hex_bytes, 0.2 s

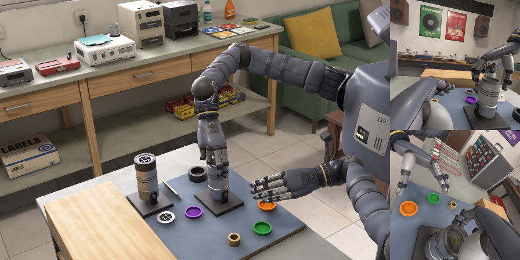R 36 676 1058, 0 100 1, 15 1 -99, 66, tips 15 6 125, 24 87 125, 6 87 125, -10 40 66, -21 39 60. L 166 706 994, -72 57 39, 67 41 63, 96, tips 15 12 123, 21 -106 124, 4 -106 125, -13 -107 122, -28 -104 102. Camera 814, -2 47 88, 100 5 0

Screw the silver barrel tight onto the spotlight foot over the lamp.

7F18078078077F53484F3800800800800800800800800800800800800800800800800800800800800800000800800800800800800800800800800800800800800800
